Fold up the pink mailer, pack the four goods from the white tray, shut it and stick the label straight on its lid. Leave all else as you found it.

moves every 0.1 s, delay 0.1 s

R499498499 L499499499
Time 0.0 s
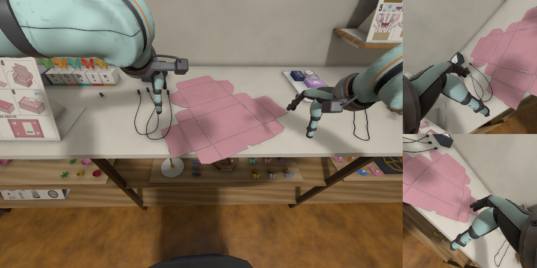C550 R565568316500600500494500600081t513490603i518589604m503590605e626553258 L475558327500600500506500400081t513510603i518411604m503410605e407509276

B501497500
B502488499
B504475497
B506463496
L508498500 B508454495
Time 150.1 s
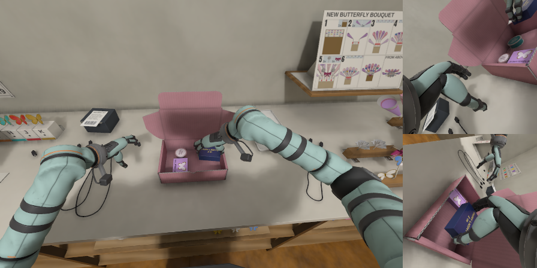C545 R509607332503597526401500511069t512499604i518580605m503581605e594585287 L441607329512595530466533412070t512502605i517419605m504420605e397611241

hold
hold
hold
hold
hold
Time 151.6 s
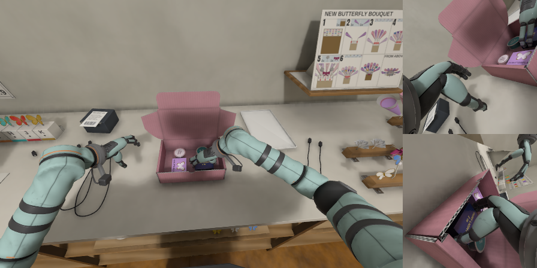C545 R504631334498597526400500494069t512499604i518580605m503581605e586596284 L440607329512595530466533412070t512502605i517419605m504420605e396611241

hold
R500499499t501511501i500492501m500496500 Lt500506499i500494500m500493500
Rt500499500i500499500m500499500 Lt500511497i500489497m500488499
Ri500501500m500501500 Lt500516494i500485494m500484495
Rt500499500i500502500m500502500 Lt501517492i500487493m500486493
Rt500499500i500502500m500503500 Lt499517490i500482489m500483489
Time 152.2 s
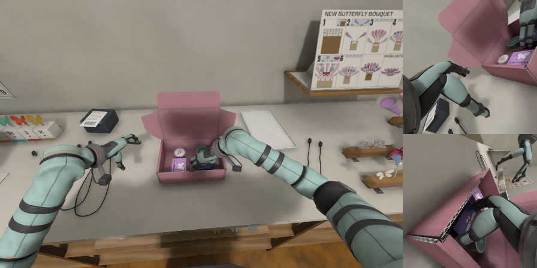C545 R504631334498597526400500494073t512496604i518582605m503582605e586596284 L440607329512595530466533412081t512515601i517409603m503406603e396611241

Rt500499500i500503500m500503500 Lt499513491i500483488m500488492
Rt500495499i500505499m500505500 Lt500507493i500488489m500490492
Rt500496500i500504500 Lt501503496i500495494m500495496
Lt501502497i501497495
hold
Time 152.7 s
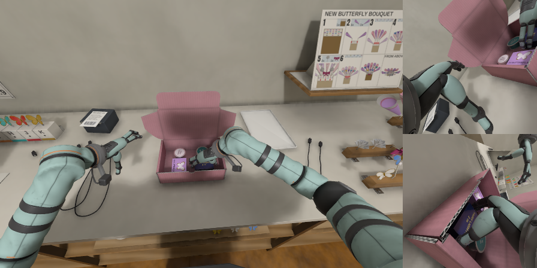C545 R504631334498597526400500494081t512491604i518588604m503588605e585596284 L440607329512595530466533412081t513530590i517392592m503390591e396611241

Rt501500500
hold
R501491499 L509494495507502497500
R501478499 L523486489519506492500
R501462499e502484511 L536484486521507492500
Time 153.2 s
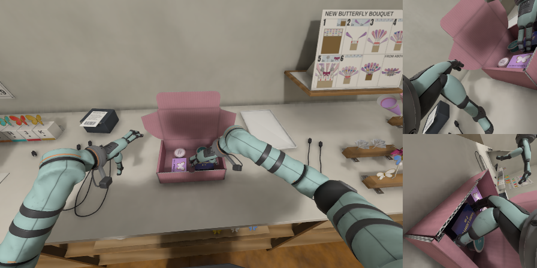C545 R504628334498597525400500494081t513491604i518588605m503588605e586595284 L443605328516591537465541416081t513531589i518390589m503389591e397612239

R501447499e502476515 L547488487513505495500
R513448501497500507500 L554496497504503499500
R533460505491500519500 L557501511498501501500e545511530
R548470507487500527500 L557505524496500501500e547506537
R554473508487500530500 L555505533497500501500e541498539
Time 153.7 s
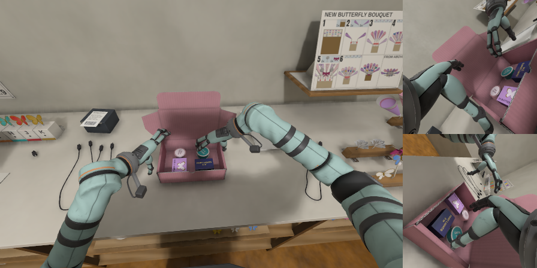C545 R513605336481597518402482495081t513491604i518588605m503588605e594587286 L470603329524584548463554424081t513531589i518390589m503389591e416622240

R550472510487500530500 L543512537503500499500e519492531
R542472513487501530500 L526524537510500495500e502495512
R530472519487502530500 L509528528513500494500e499501497
R518471527487503530500e479511509 L499523512511500495500e499505488
R509472532486504529500e464513517 L496517501508500496500
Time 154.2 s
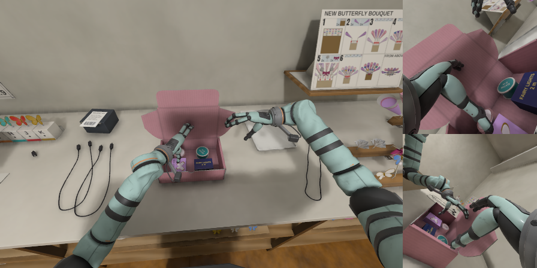C545 R533589343431573498427432507081t513491604i518588605m503588605e602590277 L486613346528577557465563431081t513532589i518390589m504389591e426621250

R503475533484505526500e458509520 L497514499505500497500
R495480532480505519500e459502521 L498511499503500498500
R486487530474504511500e462495522 L498510499
R484493523477502506500e472493517 L499506499
R490497512487501502500e486495509 L499506500
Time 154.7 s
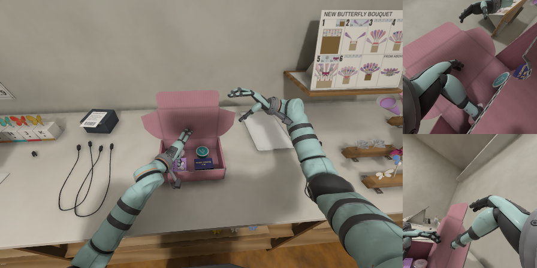C545 R531578360410540484457419540081t513491604i518588605m503588605e582593288 L486619346531572562468569435081t512531589i518390589m503389591e425623245

R496499505
R499499502499501500500
L498505501502500499500
Lt502502498
Lt502503498
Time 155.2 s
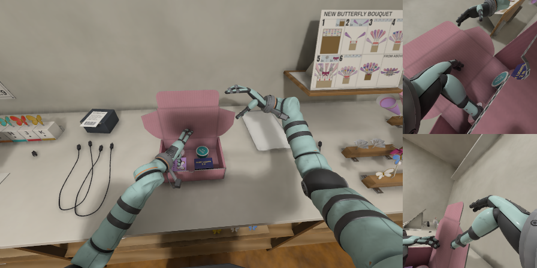C545 R530577362409538482458422546081t513491604i518588605m503588605e578591291 L486619346530573561467568434081t512530590i518390589m503389591e425622246

hold
Lt502503498
R498499499
Lt502504497
R498499500
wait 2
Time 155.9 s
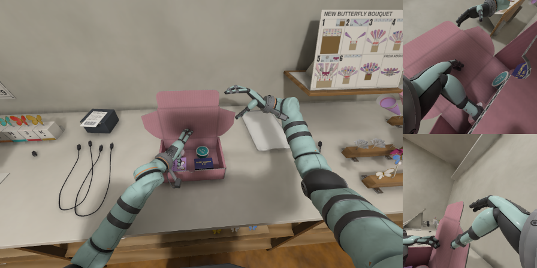C545 R530577362409538482458422546081t513491604i518588605m503588605e578591290 L486619346530573561467568434081t513530589i518390589m503389591e425622246

R481498500t500506501i499496501m500497500 Lt502504497
R464498501t500507501i499494501m500495500
R460498500503500500500i500494500m500495500 Lt502504497
R464498497508500500500t500501500i500498500m500499500 L498505500
R476499493518500501500t500506501i500498501m500498501 Lt501505496
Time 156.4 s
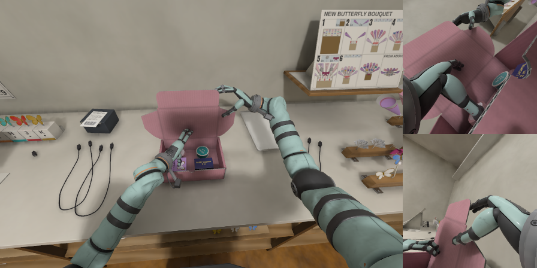C545 R516577363409538483458420544072t513497605i518581605m503583605e572592291 L486619346530573561467568434081t513530590i518390589m503389591e425622246

R489499489527500502500t500501500i500499500m500497500 Lt501505496
R496499490531500503500t500505501i500496500m500498500
R498501493532500503500t500510501i500492501m500496500 L499505501
R499505495532500502500t499498499i500501499m500499500 Lt502506495
R499509495532500501500t497496499i501503499 Lt502506494m499498499
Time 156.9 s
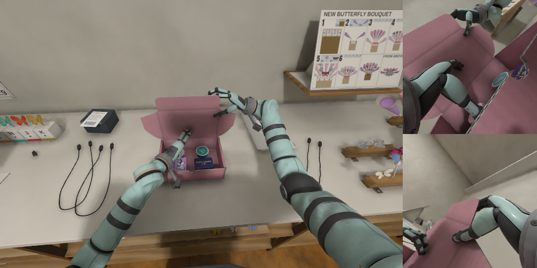C545 R511577359408538504462408498064t517502606i517577606m503580605e565596291 L486619346531573561467569435081t512530590i518390589m504391591e425623246

R499514493530501497500t494494498i502504499m500501500
R501519492526503493500t491492498 Lm499498499
R501521493519504491500t490492498i502499501 Lm500498499
R500521495512504491500t490491499i502496502 Lt502506495
R500522498504504491500t490491498i503493502 Lm500498499
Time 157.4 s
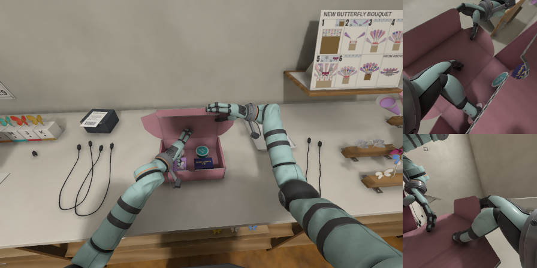C545 R512585356412540526452422460070t516502605i516587604m503580605e565600288 L486619347530573561467569435081t512531588i518390589m503390591e425622246

R499523501497503491500t490491498i503491502 Lt503506495
R499523504490502492500t494495499i502495502m501499500
R499521506486502493500t499504500i500494501m501496500 Lm500500501
R499514504490501495500t503509501i499495501m501494500 Lt504506496m500501501
R500505501t503509501m501493501
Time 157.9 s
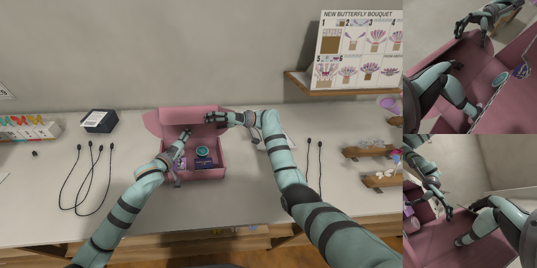C545 R513596357419554523441424472072t510498604i518580606m503586604e566602285 L486619347530573561467568435081t513531588i518390589m503388590e425622246

Rt502505501
Rt501495499i500502499m500494501 Lt503506496
Rm500494501
Rt500494499m500493500
R500499500500500500500m500492501 L500499500500500500500
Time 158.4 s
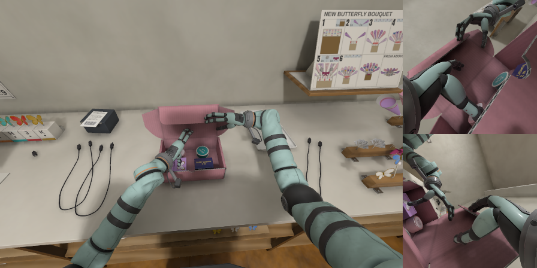C545 R513597357419555523441424473070t512500604i518580605m504585605e567602285 L486619347530573561467568435081t513531589i518390589m503389591e425622246

hold
Rm500491500 Lt501505496
L499500499t501505496
R500500499 Lt502505496
Rm500493500 Lt500504496
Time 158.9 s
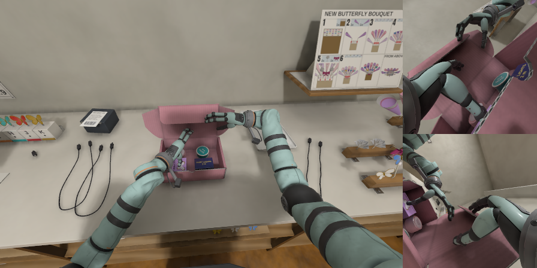C545 R513596357419554523441424472071t512498604i518581605m504581605e567602285 L486618346530574561467568434081t514532589i518390589m503389591e425622246

R500501500 Lt499504495
R500503500498501499500 Lt498504495
R500504500497501498500m499493501 Lt497504496
Lt498504496
hold
